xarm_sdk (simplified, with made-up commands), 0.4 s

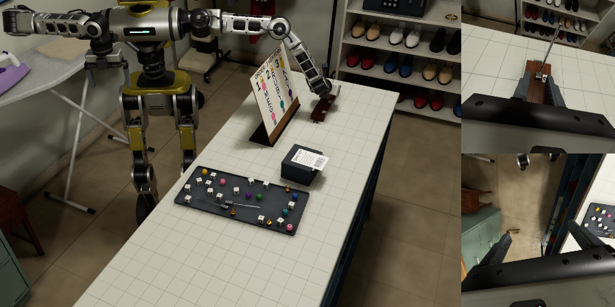R 357 -68 332, 0 0 -100, 0 100 0, 110. L -39 768 40, -73 38 -56, 47 89 0, 30. Base. Camera 1669 393 1113, -77 -4 -64, -2 100 -4
right.set_servo_cartesian([357.0, -68.2, 331.7, -180.0, 0.0, 180.0])
right.set_gripper_position(850)
left.set_servo_cartesian([-39.2, 768.3, 40.3, -179.8, -55.9, 152.1])
left.set_gripper_position(230)
base.move(0.0, 0.0, 0.0)

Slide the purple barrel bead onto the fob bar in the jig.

right.set_servo_cartesian([357.0, -68.5, 331.8, -180.0, 0.0, 180.0])
left.set_servo_cartesian([29.7, 744.6, 56.5, -180.1, -51.4, 154.9])
